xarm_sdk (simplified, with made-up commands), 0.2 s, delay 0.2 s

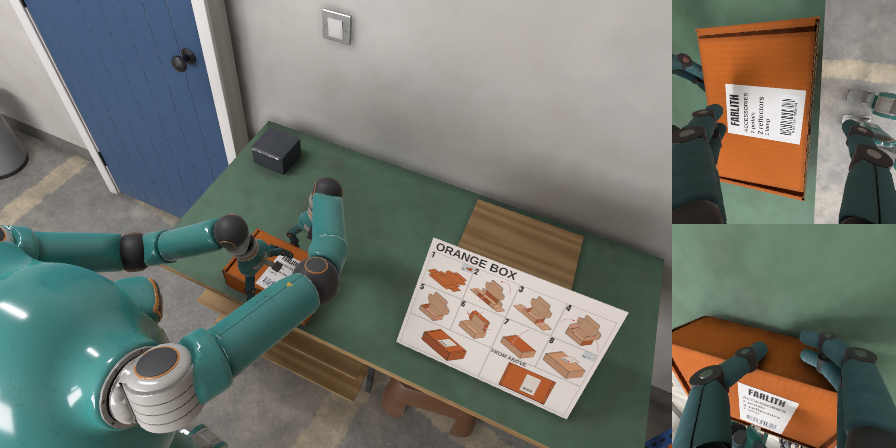R 569 -118 56, -17 19 -97, 25 -94 -23, 36, tips 0 -27 145, 12 25 146, -12 26 146. L 422 -113 109, 23 -15 -96, -97 -2 -23, 126, tips 0 75 145, 12 -74 146, -12 -74 147. Base. Camera -48 -593 1161, 53 32 -79, 53 -85 1
right.set_servo_cartesian([569.2, -117.9, 55.9, -166.4, 6.6, 16.4])
right.set_gripper_position(243)
right.move_thumb(0.0, -27.3, 145.3)
right.move_index(11.5, 25.5, 146.3)
right.move_middle(-11.5, 26.3, 146.5)
left.set_servo_cartesian([422.0, -113.5, 109.0, -166.6, -8.6, -90.8])
left.set_gripper_position(850)
left.move_thumb(0.0, 74.9, 145.1)
left.move_index(11.5, -74.2, 146.4)
left.move_middle(-11.5, -74.2, 146.7)
base.move(0.0, 0.0, 0.0)

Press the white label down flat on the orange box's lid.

right.set_servo_cartesian([568.8, -117.9, 55.6, -166.4, 6.6, 16.4])
right.set_gripper_position(245)
right.move_thumb(0.0, -27.3, 146.3)
right.move_index(11.5, 25.0, 146.4)
right.move_middle(-11.5, 25.8, 146.5)
left.set_servo_cartesian([428.3, -113.0, 84.7, -166.8, -3.6, -90.3])
left.move_thumb(0.0, 75.4, 145.1)
left.move_index(11.5, -73.7, 146.2)
left.move_middle(-11.5, -73.8, 146.6)
base.move(0.0, -0.2, 0.0)
